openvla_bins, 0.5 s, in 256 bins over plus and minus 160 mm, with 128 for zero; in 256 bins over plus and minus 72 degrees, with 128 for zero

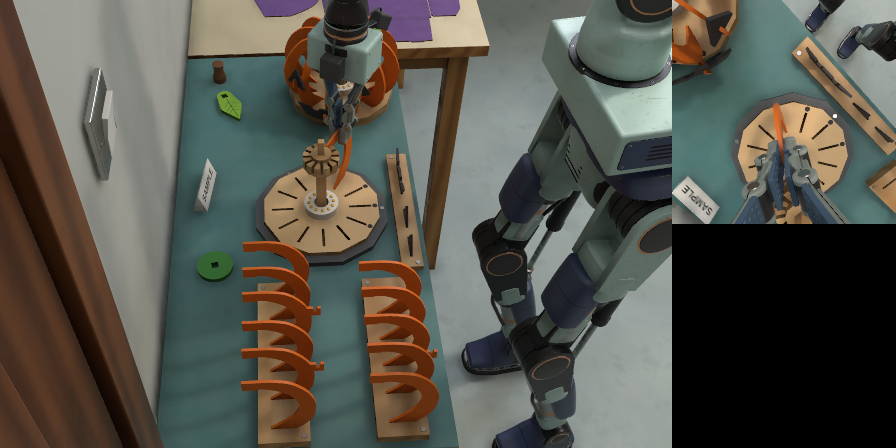R 7 -150 1322, -4 68 73, 90 35 -28, 3. Base. Camera 1848, 1 -65 -76

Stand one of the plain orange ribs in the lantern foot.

128 128 128 128 128 128 26 128 128 128
